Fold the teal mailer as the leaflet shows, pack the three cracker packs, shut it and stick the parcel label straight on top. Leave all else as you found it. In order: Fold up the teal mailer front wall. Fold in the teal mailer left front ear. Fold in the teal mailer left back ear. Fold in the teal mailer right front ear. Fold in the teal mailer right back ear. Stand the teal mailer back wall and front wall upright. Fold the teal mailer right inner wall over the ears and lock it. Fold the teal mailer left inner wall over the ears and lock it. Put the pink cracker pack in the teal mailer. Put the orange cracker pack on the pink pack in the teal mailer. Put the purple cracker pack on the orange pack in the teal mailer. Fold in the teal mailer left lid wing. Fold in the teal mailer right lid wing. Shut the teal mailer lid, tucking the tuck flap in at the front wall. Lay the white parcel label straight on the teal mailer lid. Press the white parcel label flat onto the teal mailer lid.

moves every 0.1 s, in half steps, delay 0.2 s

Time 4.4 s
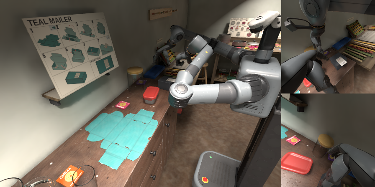C529 R535592525498599484414507550096t517487622i529606623m506607625r482607621e635569555 L571590498521594526570504429071t517513622i529395624m506456575r487460567e538584394

R530502484432512510500e566528525
R532490491426516510500e572528523
R532476499421522511500e580520519
R531466510421528513500e588512513
R528458525421534511500e590506507
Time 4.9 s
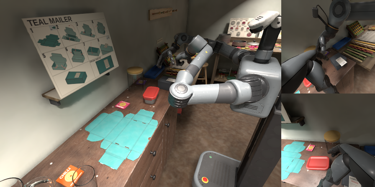C529 R542592520486571431417529548096t517487622i529606623m506607625r482607621e651575561 L571590498521594526570504429071t517513622i529395624m506456575r487460567e538584394

R524456543422538507500e585504502
R521458561427542506500e576502497
R517466572432544504500e571496493
R516476576439544502500e566486489
R515486578448542500500e554486488
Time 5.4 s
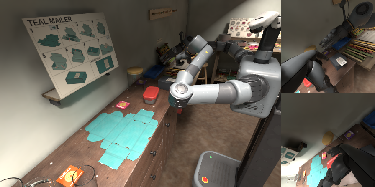C529 R547580528457517411429554545096t517487622i529606623m506607625r482607621e673577563 L571590498521594526570504429071t517513622i529395624m506456575r487460567e538584394

R515496572456538499500e548488488
R514502561465532497500e533490489
R511502545475522499500e521490492
R506502527485514500500
R501502511
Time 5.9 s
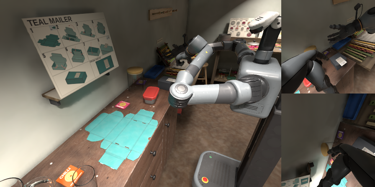C529 R550576548427480434445574539096t517487622i529606623m506607625r482607621e687574560 L571590498521594526570504429071t517513622i529395624m506456575r487460567e538584394

hold
R500500500500500500500
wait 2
R501494498 L500494500
R501482498e500482500 L500482500e501478498
R500468500e500466500 L500468500e501462498
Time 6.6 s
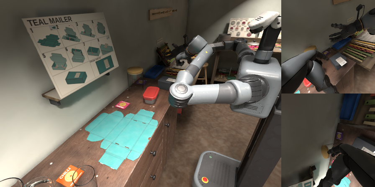C529 R550576552423476440448577537096t517487622i529606623m506607625r482607621e689573559 L571590498521594526570504429071t517513622i529395624m506456575r487460567e538584394

R501454498e500456500 L501454498e500456500
R501446498e500454500 L501446498e499454504
R500446500e500452500 L500448500e499452502
R500454500e500454500 L500454500e500454500
R500456500e500454500 L500456500e500454500
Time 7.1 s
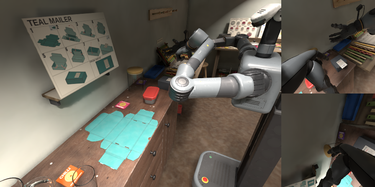C529 R550566552423476440448577537096t517487622i529606623m506607625r482607621e689564559 L571580498521594526570504429071t517513622i529395624m506456575r487460567e538575394

R500454500e500454500 L500454500e500454500
R500456500e500456500 L500456500e500456500
R500456500e500458500 L500456500e500456500
R500460500e500460500 L500460500e500458500
R500462500e500460500 L500462500e500460500
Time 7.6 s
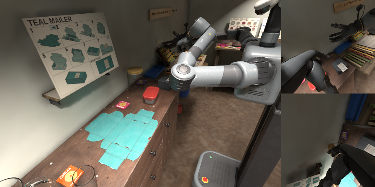C529 R550554552423476440448577537096t517487622i529606623m506607625r482607621e689551559 L571568498521594526570504429071t517513622i529395624m506456575r487460567e538562394

R500470500e500464500 L501470498e501466498
R500482500e500474500 L501482498e501476496
Re502490501 L500494500
hold
hold
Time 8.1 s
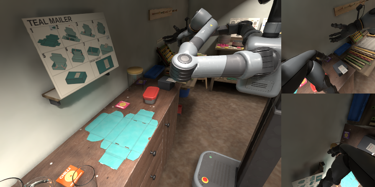C529 R550545552423476440448577537096t517487622i529606623m506607625r482607621e689541559 L571559498521594526570503429071t517513622i529395624m506456575r487460567e538553394

hold
hold
hold
L497498501501502503500
L494494505504506508500
L491492510504508514500
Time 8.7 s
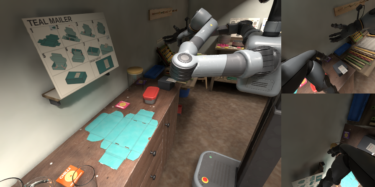C529 R550545552423476440448577537096t517487622i529606623m506607625r482607621e689541559 L571559498521594526570504428071t517513622i529395624m506456575r487460567e538552394

L486488512506510521500
L483482515509514526500
L479478519511518533500
L477476520513522540500
L473472521512524548500
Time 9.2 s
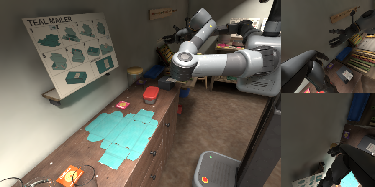C529 R550545552423476440448577537096t517487622i529606623m506607625r482607621e689541559 L567555502507595530560520422071t517513622i529395624m506456575r487460567e538551393

L472466523512526556500
L474460523509526564500
L474458521508528574500
L479452521508528582500e499498491
L484450518505528590500e500498492
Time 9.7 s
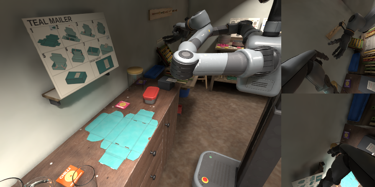C529 R550545552423476440448577537096t517487622i529606623m506607625r482607621e689541559 L559547508473587541527548416071t517513622i529395624m506456575r487460567e538549392

L489448515502526599500e501494490
L498446514499524609500e501492490
L513448512497524615500e502490488
L527452508497522623500e501492484
L542458507497520629500e502494488
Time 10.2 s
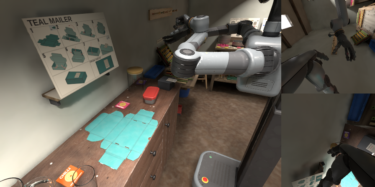C529 R550545552423476440448577537096t517487622i529606623m506607625r482607621e689541559 L555532513427537557459544420071t517513622i529395624m506456575r487460567e538547389

L559468506498518632500
L578482504498520632500
L596496503500524628500
L611510501502530620500e502484501
L618528499499534609500e502476507
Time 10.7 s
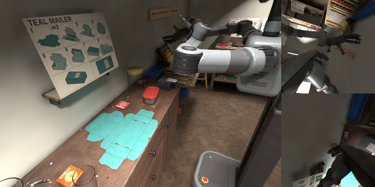C529 R550545552423476440448577537096t517487622i529606623m506607625r482607621e689541559 L573518515457445572436462433071t517513622i529395624m506456575r487460567e539544386

L616550499492536598500e502470513
L607570500482536591500
L592590502471532585500e503460530
L573610500465526583500e508454542
L549636499462518589500e513440550
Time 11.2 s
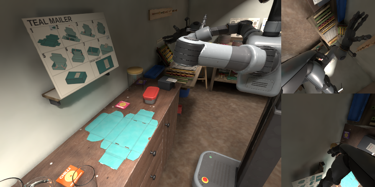C529 R550545552423476440448577537096t517487622i529606623m506607625r482607621e689541559 L606532515541447574479415451071t517513622i529395623m506456575r487460567e540536389

L531658489463516597500e521428559
L511668472466520600500e531424562
L491662455469526597500e536426558
L472648441469530591500e541430551
L452630432470530583500e545434544
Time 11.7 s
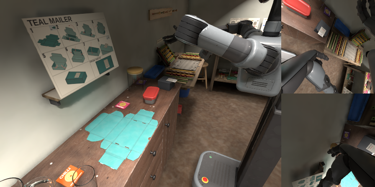C529 R550545553423476440448577537096t517487622i529606623m506607625r482607621e689541559 L615576510570522568551418474071t517513622i529395623m506456575r487460567e544520402

L436610430472530577500e547438538
L424586430473528573500e548442534
L416566434473526567500e549448530
L411548436474522561500e548454526
L412530439476518557500e546458521
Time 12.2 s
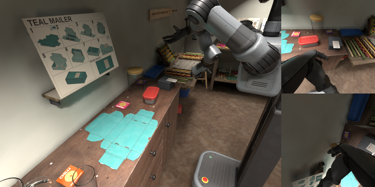C529 R550545552423476440448577537096t517487622i529606623m506607625r482607621e689541559 L600607493549577541587461468071t517513622i529395623m506456575r487460567e555504413

L416516446477516552500e545464518
L425508453480514544500e539470516
L434500458482512536500e534474513
L444494465484510531500e531478510
R501500498 L455494471486506525500e525484508
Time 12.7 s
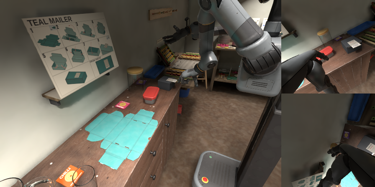C529 R550545552423476440448577537096t517487622i529606623m506607625r482607621e689541559 L572615476506599516589502455071t517513622i529395623m506456575r487460567e567493417

L467494477490504520500e518490508
L479494487494502513500e513492506
L492498493e508496502
L497500497499500502500
hold
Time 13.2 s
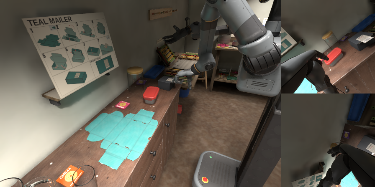C529 R550545552423476440448577537096t517487622i529606623m506607625r482607621e689541559 L561613470488599507585514449071t517513622i529395623m506456575r487460567e572489419

L500500500
hold
R500498500
R496494499495502503500
R489484494490504505500
R480472491482508509500
R474462490473514512500
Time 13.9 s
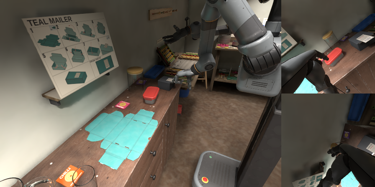C529 R550544552423475441447577536096t517487622i529606623m506607625r482607621e689542559 L561613470488599507585514449071t517513622i529395623m506456575r487460567e573489419

R471456491464518514500
R469454490455520515500
R470458495448522513500
R471470499439526506500e466528508
R473488506429528501500e465534510
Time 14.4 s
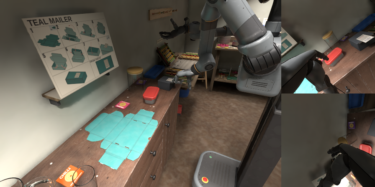C529 R543533551421452462442579521096t517487622i529606623m506607625r482607621e684547561 L561613470488599507585514449071t517513622i529395623m506456575r487460567e573489419

R475520513416530492500e456544507
R478548522400534485500e457554503
R485586527384536476500e456562499
R495620522374540469500e454566494
R508644502370542461500e456572488
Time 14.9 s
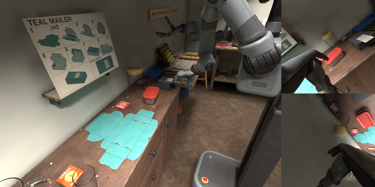C529 R536534556417450523445580477096t517487622i529606623m506607625r482607621e673557563 L561613470488599507585514449071t517513622i529395623m506456575r487460567e573489419

R522654476370544455500e457574482
R538652451373544450500e464574476
R550636436382544448500e469570473
R554614427395540446500e476564471
R556590428409536448500e480558471
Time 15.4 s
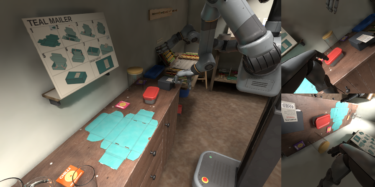C529 R540575555436543563446534423096t517487622i529606623m506607625r482607621e662577559 L561613470488599507585514449071t517513622i529395623m506456575r487460567e573489419

R555566433425530451500e484548472
R549548438439524455500e488542473
R542534448451518462500e489534476
R534522460463514470500e493526481
R523512474476508478500e495516488
